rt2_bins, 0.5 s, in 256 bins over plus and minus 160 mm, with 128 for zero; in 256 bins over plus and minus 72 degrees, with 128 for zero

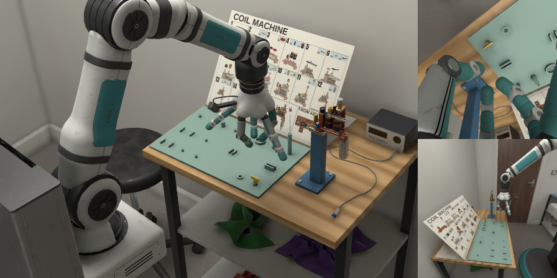R 552 -2 153, 1 0 -100, 99 12 1, 22, tips 0 -19 146, 113 -37 129, 11 16 146, -12 15 146, -111 -36 131. Base. Camera -444 -944 1162, 54 60 -59, 71 -70 -6

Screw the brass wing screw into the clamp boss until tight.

0 128 128 92 128 128 128 219 128 128 128 128 128 128 128 128 128 128 128 128 128 128 128 128 128 128
